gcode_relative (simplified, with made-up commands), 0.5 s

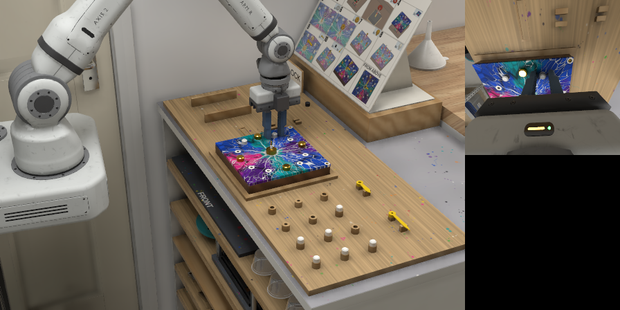R 582 63 60, -1 0 -100, 99 16 -1, 25. Base. Camera 115 -1494 952, 20 84 -51, 97 -24 -2

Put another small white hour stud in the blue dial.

G91 G1 X-3.8 Y-27.6 Z40.3
